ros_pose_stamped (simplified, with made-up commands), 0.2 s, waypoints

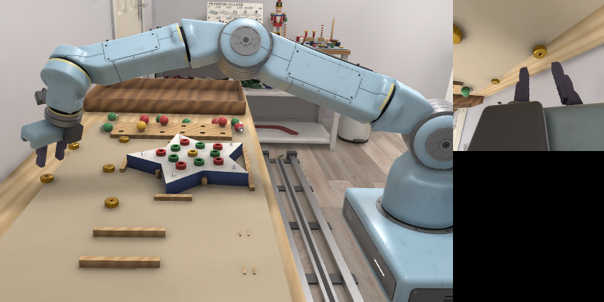R 816 -67 832, 29 -18 -94, 54 84 0, 34. Base. Camera 497 737 1181, -4 -92 -38, -100 3 3
pose: {position: {x: 0.8163, y: -0.0674, z: 0.8317}, orientation: {x: 0.277, y: 0.945, z: -0.047, w: 0.169}}
gripper: {position: 0.0339}
base: {forward: 0.0000, left: 0.0000, turn_left: 0.000}

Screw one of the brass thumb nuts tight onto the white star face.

pose: {position: {x: 0.8249, y: -0.0669, z: 0.8240}, orientation: {x: 0.260, y: 0.948, z: -0.044, w: 0.179}}
